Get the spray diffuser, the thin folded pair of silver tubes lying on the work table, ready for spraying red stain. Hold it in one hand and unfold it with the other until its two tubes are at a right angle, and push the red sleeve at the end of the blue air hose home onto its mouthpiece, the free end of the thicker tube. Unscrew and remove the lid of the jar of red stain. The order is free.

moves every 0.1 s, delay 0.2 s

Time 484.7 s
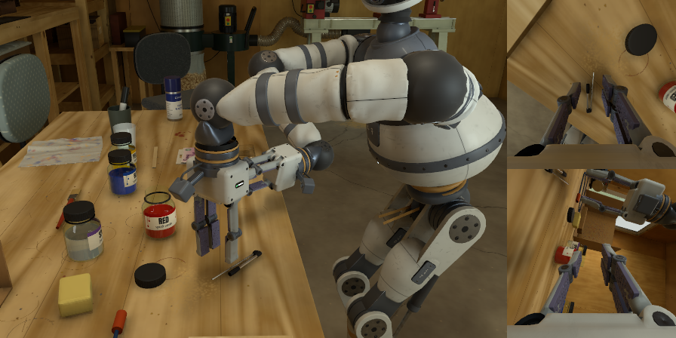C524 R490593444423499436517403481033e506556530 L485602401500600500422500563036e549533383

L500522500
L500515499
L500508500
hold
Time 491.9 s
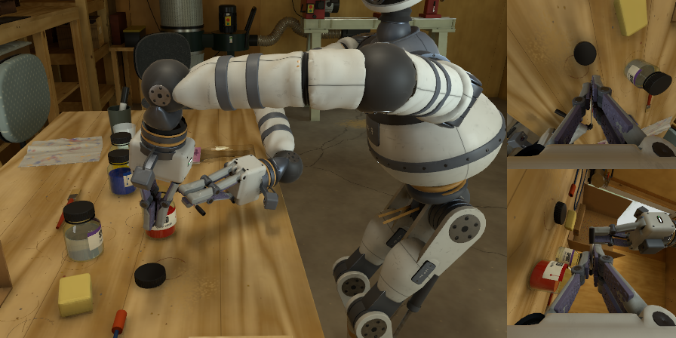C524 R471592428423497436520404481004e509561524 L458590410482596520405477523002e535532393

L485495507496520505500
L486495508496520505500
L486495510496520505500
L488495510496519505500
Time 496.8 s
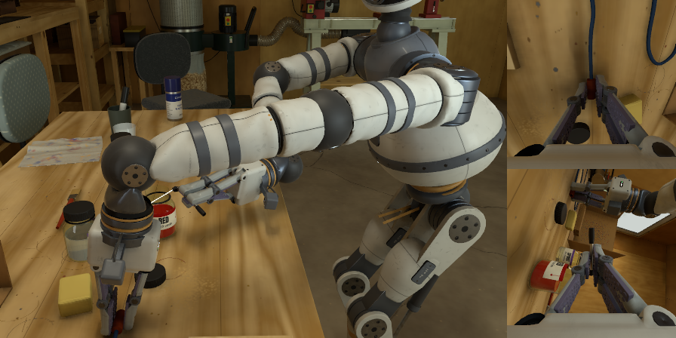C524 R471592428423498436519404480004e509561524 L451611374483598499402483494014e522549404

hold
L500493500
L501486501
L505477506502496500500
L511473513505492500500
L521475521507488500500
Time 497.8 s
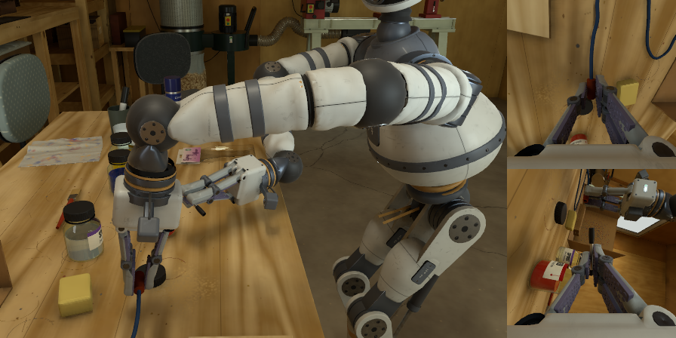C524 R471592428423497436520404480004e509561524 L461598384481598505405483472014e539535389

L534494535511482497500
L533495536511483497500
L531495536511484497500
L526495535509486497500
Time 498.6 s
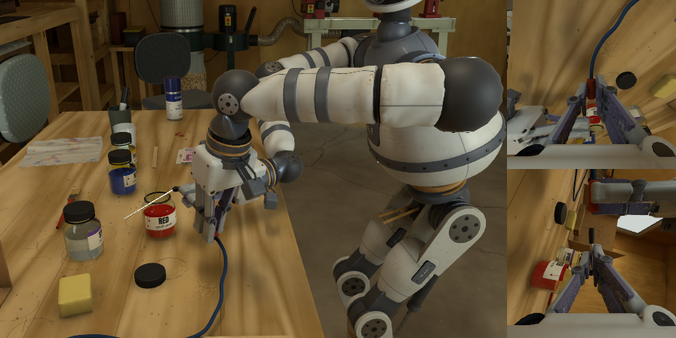C524 R471592428423498436519404480004e509561524 L482594410480596519423497436014e558533379

L498499504
hold
hold
hold
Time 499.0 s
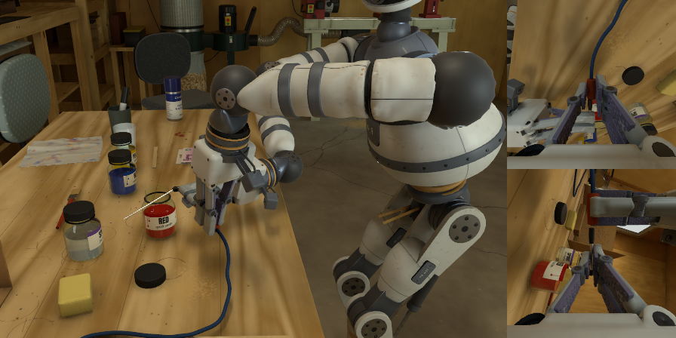C524 R471592428423498436519404480004e509561524 L481593412481596520423498436014e556532380

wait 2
L500501502
L500501503499499499500
L499500505
L497499506
L495498507
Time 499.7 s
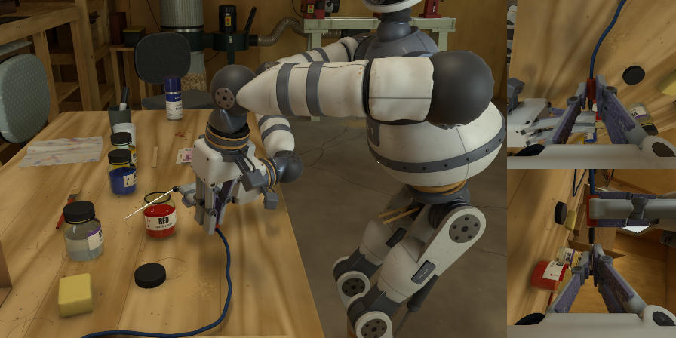C524 R471592428423498436519404480004e509561524 L481593413482597519424498436014e555532380

L494497508
L493497508
L493497508
L494497507
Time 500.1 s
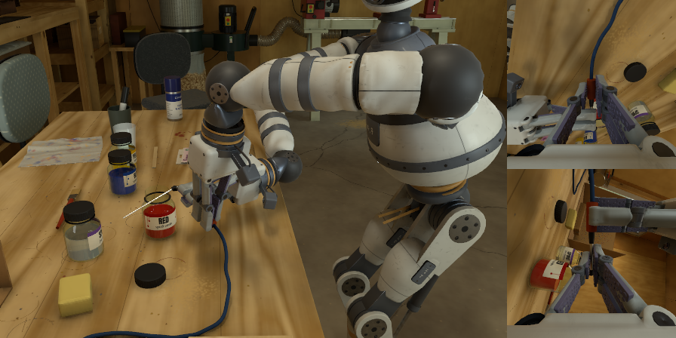C524 R471592429423497436519404480004e509561525 L479593416482597518424498435014e552530382

L496497506
L497498505
hold
L499499502
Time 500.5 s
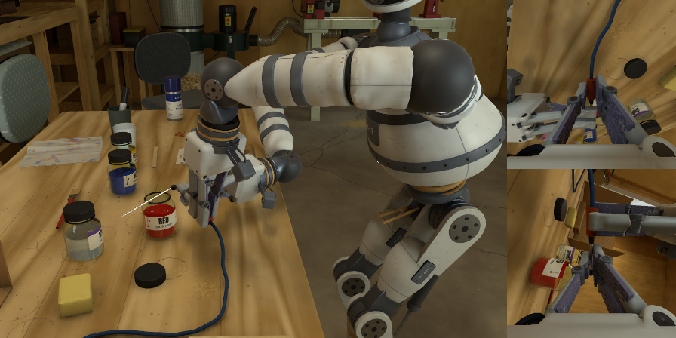C524 R470592429422497437519404480004e509561525 L478592417483597517424498435014e551529383

L501499501
L502500499
L503501497
L503501496
L503501496
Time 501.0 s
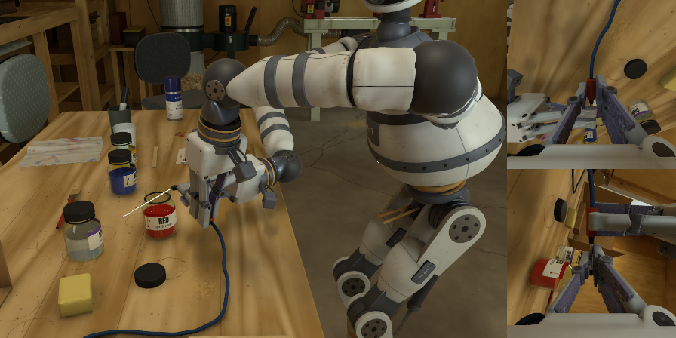C524 R471592429423497436519404480004e509561524 L479593416482597518424498435014e552530382

hold
hold
hold
hold
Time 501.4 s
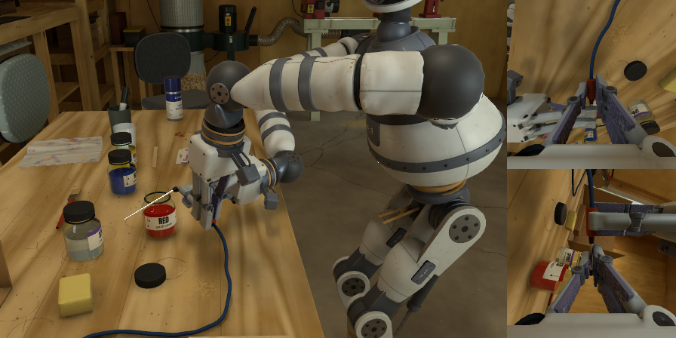C524 R472592428423498436519404480004e509561524 L480593415482596519423498436014e553531381

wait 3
L499500501
R499500501500500500524 L498499503
L498499502
L500500500
R501500499
hold
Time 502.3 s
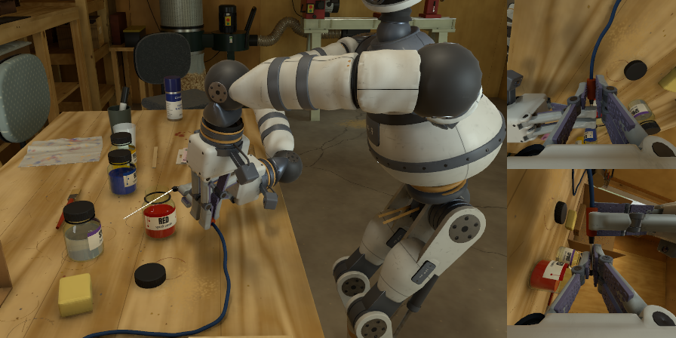C524 R471592428423498436519404481005e509561524 L479593416482597518424498435014e553530382

hold
hold
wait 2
R507500506500500500506
R516500513500500500518 L500500499500501501500
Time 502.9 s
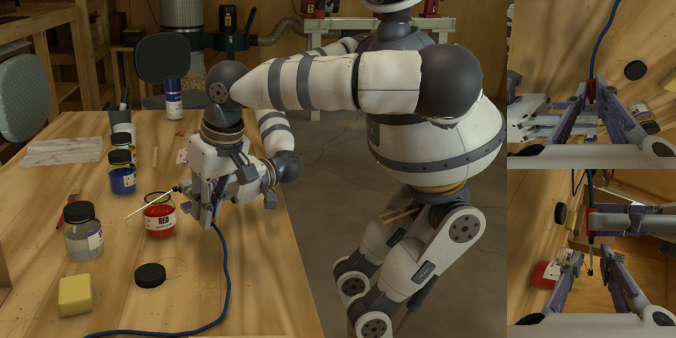C524 R471592428423498436519404480030e509561524 L479593416482597519424498436014e553530382

R525497521 L500503496497504501500
R529494526500500500520 L500506493494507502500
R531490527 L500510488491510503500
R529489525 L500512485489513503500
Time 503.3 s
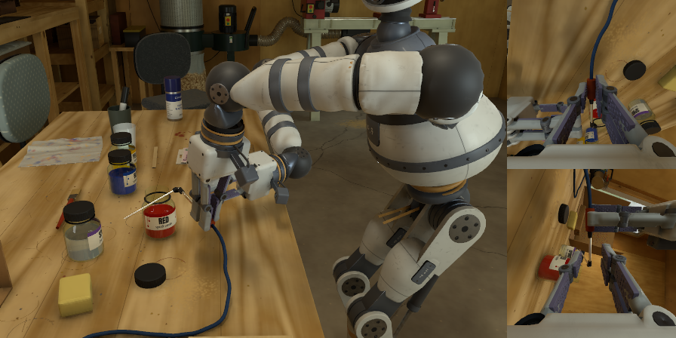C524 R480591435424498435519404480050e507559529 L479594414481597516421495439014e553531382

R524489520 L500514484487515503500e500507498
R517491515 L500515484486516503500e498507499
R509495508 L500516485486515503500e500504499
R504497503 L500517486487515502500
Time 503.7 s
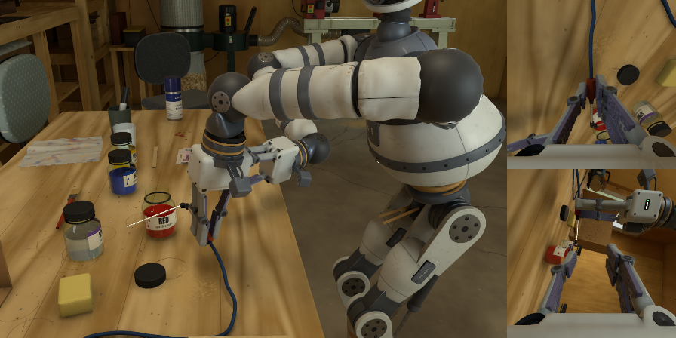C524 R490587444424498435519404480050e505557534 L479599409479598504411483457014e553533381

L500519488488513501500
L500519491490511500500
L500518494494507500500
L500515497498503500518
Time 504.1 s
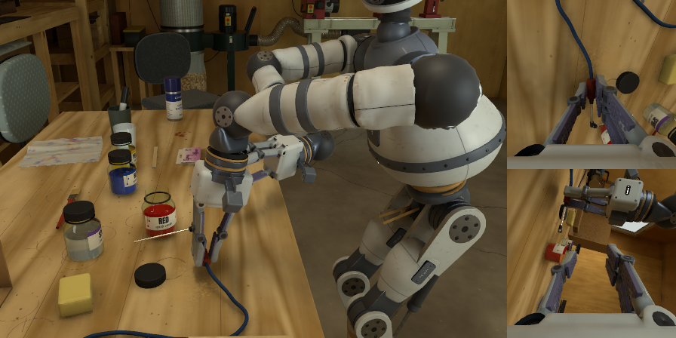C524 R491587444424498436519404480050e505557534 L479606404478597493406476477014e552533381

L500510499
L500504500
hold
hold
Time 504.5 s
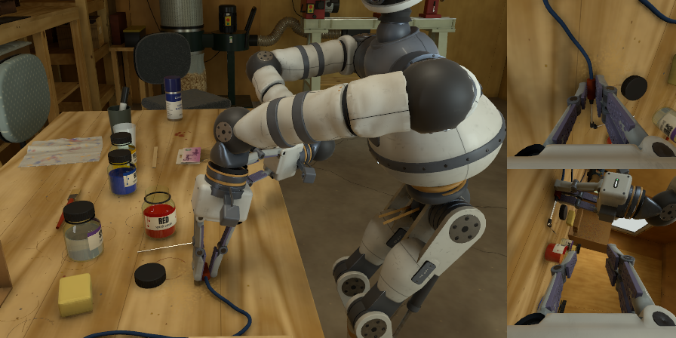C524 R491587444424498436519404480050e505557534 L479610403477597492405476480014e551535381

L501501500500500500500
hold
hold
L501489500
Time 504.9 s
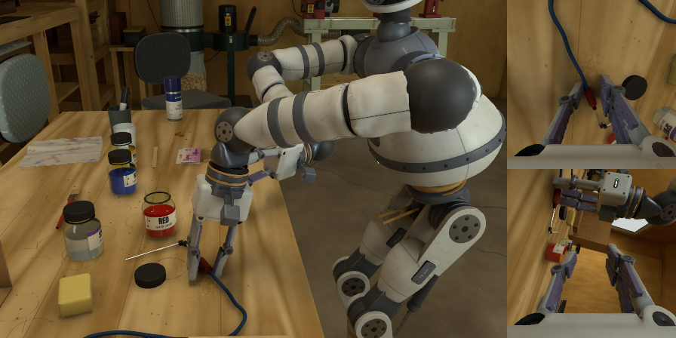C524 R491587444424498436519404480050e505557534 L479610403477597492405476480031e551535381

L503478501499500501509
L507467503497500507500
L512467505495500512521
L517467507494500516500e533512486
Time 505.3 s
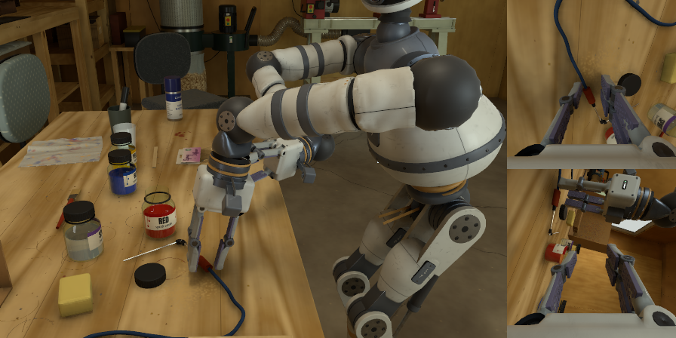C524 R491587444424498436519404480050e505557534 L480603404474596490406472481032e555533380

L519468508493500517530e533519486
L521470509493500517500e530523488
L521472509493499516505e526519491
L518479507494499513500
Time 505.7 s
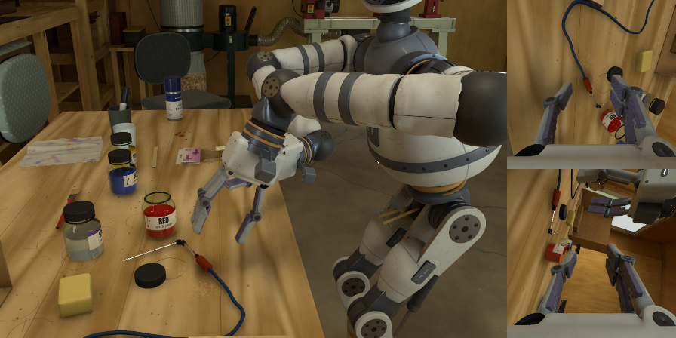C524 R491587444424498436519404480050e505557534 L487590407453586482415450484065e567539375

L513485505496500510500
L507492503498500505500
hold
hold
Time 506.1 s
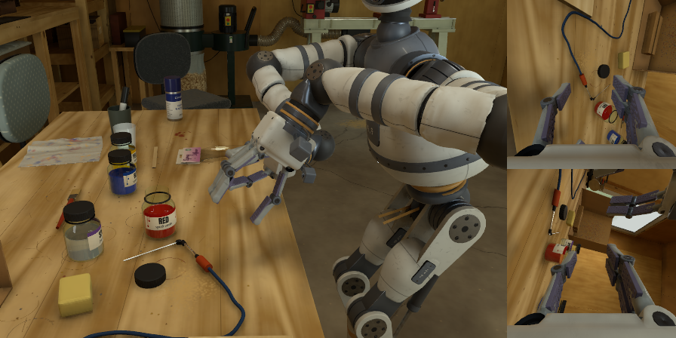C524 R491587444424498436519404480050e505557534 L493584409441577477423438487070e574544373

hold
hold
hold
hold
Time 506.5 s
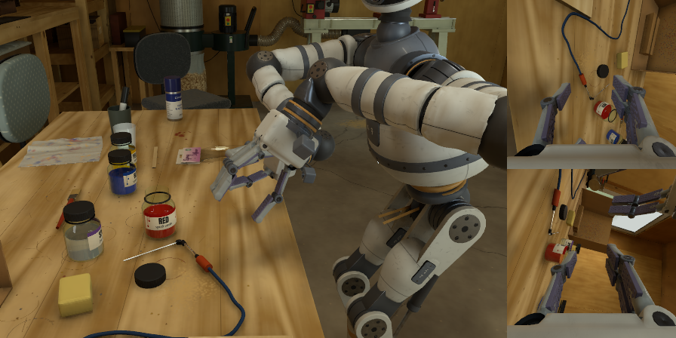C524 R491587444424498436519404480050e505557534 L493584409441578477423438487070e574543373

hold
hold
hold
hold
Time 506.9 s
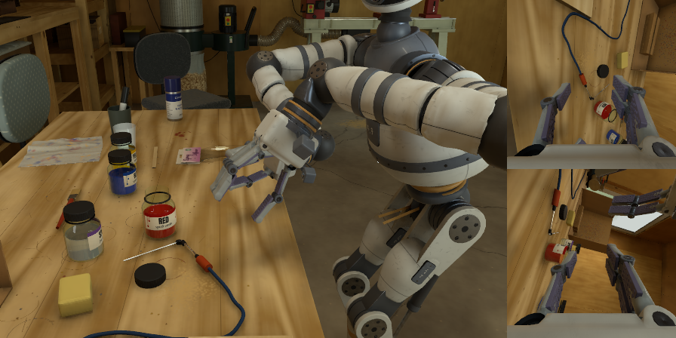C524 R491587444424498436519404480050e505557534 L493584409441578477423438487070e573543373

hold
hold
hold
hold
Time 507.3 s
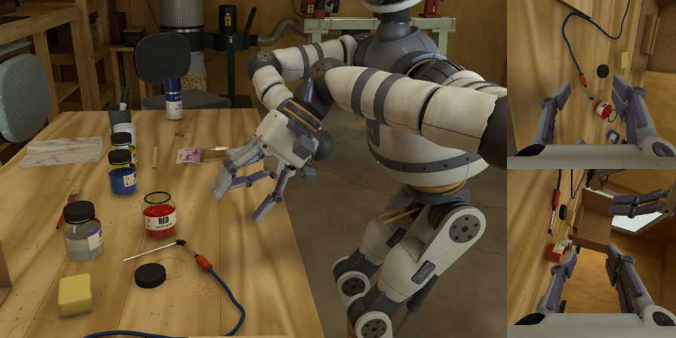C524 R491587444424498436519404480050e505557534 L493584409441578477423438487070e573543373

done
